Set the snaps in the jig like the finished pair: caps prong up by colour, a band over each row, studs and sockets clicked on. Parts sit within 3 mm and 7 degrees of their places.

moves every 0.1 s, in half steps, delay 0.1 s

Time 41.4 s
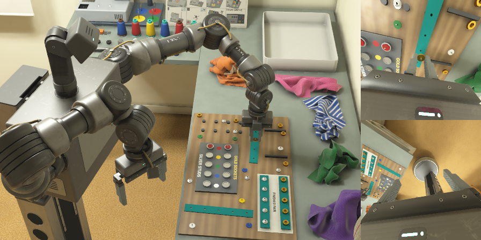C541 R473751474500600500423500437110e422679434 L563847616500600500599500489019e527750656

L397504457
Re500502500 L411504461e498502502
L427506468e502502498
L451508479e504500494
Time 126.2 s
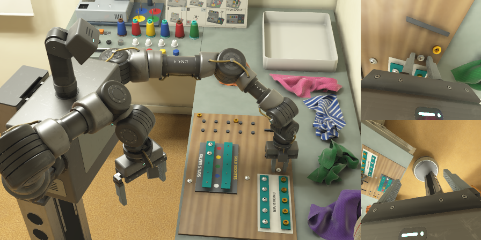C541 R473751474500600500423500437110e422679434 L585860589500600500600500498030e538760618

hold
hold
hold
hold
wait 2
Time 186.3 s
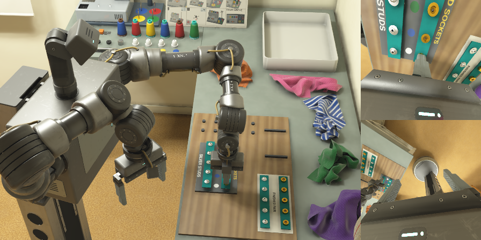C541 R473751474500600500423500437110e422680435 L535852570500600500599500489000e538757624

Le500510496
L500526502
hold
hold
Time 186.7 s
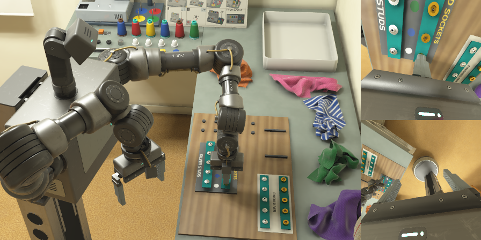C541 R473751474501600500423500437110e422679434 L535852570501600500599499489000e538757624

L500528502
hold
hold
hold
L500506502
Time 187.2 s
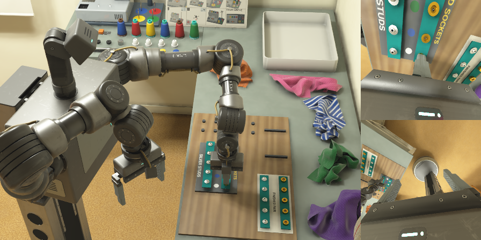C541 R473751474501600500423500437110e422680434 L535853570501600500599499489000e538757624

L494490502
L466484505
L436484506
L414496510
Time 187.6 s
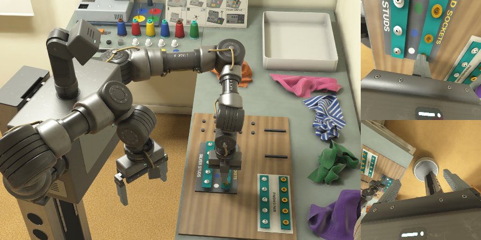C541 R474751474500600500423500437110e422680435 L531851570500600500599500489000e538756624

L418506508e502510490
L446518506e502512490
L480522501
L498522500
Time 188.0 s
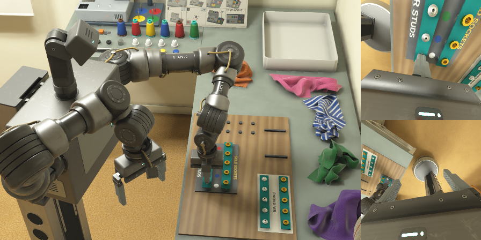C541 R473751474500600500423500437110e421680435 L518852572501600500599499489000e538758623

L498526500
hold
hold
hold
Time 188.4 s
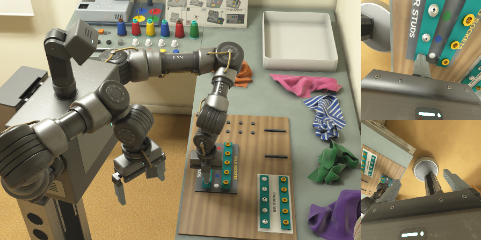C541 R473751474501600500423500437110e422680435 L518852572501600500599499489000e538758622

L500506502
L500492506
L503486524
L505486544
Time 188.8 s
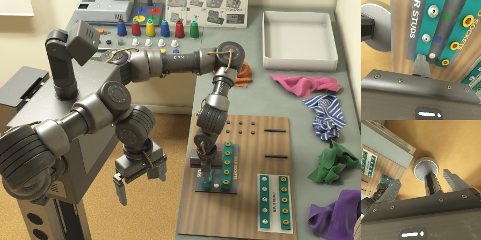C541 R474751474500600500423500437110e421680435 L518852572500600500599500489000e538758623

L506496558
L506508558
L505518538
L504522516
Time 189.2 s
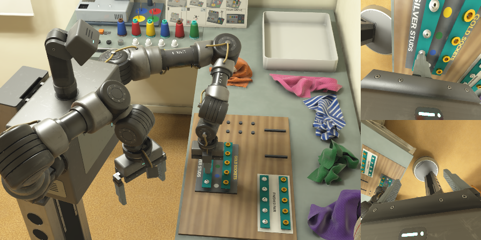C541 R473751474500600500423500437110e421680435 L519851583500600500599500489000e536757634

L502522500
L500526500
hold
hold
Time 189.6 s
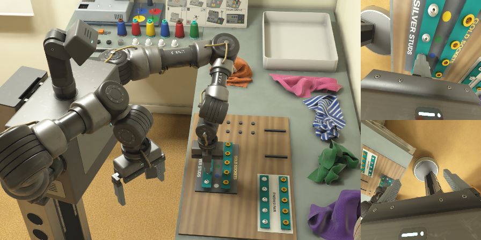C541 R473751474501600500423501437110e422680435 L519852584501600500599499489000e535759636

hold
hold
hold
L500508500
L506494500
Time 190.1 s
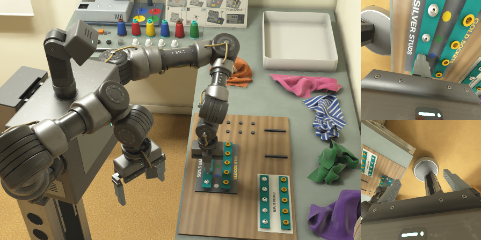C541 R473751474501600500423500437110e422680435 L519852584501600500599499489000e535759636

L534488497e500478504
L564488492
L582496490
L580508490
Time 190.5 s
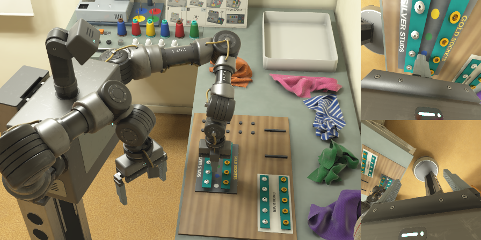C541 R474751474500600500423500437110e422679435 L527851583500600500599500489000e535756637

L554516494
L522522497
L502520500
L500526500
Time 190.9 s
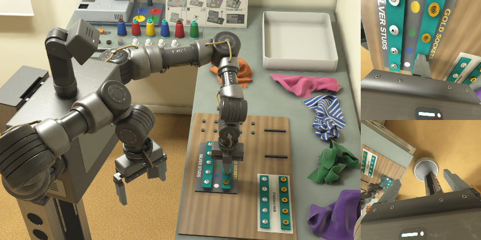C541 R473751474500600500423500437110e422679435 L536852582500600500599500489000e535756636

hold
L500526500
hold
hold
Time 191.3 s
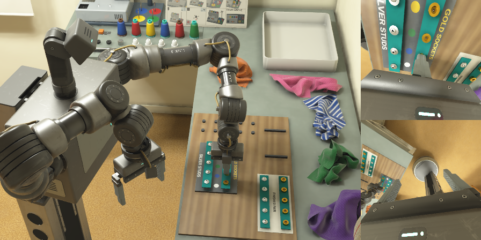C541 R473751474501600500423500437110e422679434 L536853582500600500599500489000e535757636

L500508500
L502492504
L503486522
L505486544
L502496560
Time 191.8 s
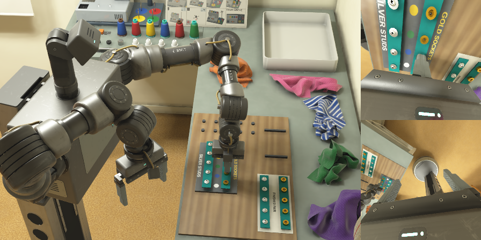C541 R474751473500600500423500437110e422680435 L537851584500600500599500489000e535756637

L502506558
L503518538
L504522516e496508510
L500522502e502504494
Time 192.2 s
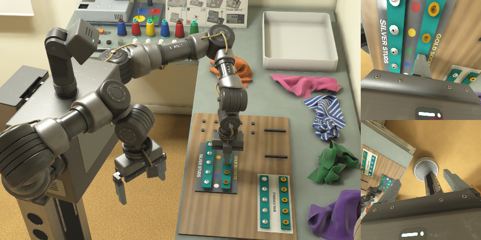C541 R473751474500600500423500437110e422680435 L537852594500600500599500489000e531756648

L500526500e502512494
Le502514494
hold
hold
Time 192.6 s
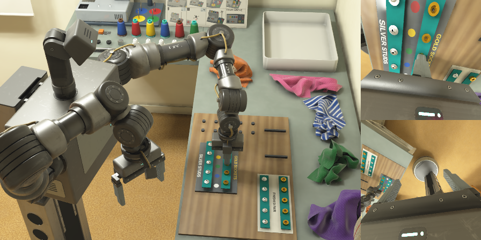C541 R472751474501600500423501437110e422680435 L537853594501600500599499489000e531756647

hold
hold
L500506502
L496490502
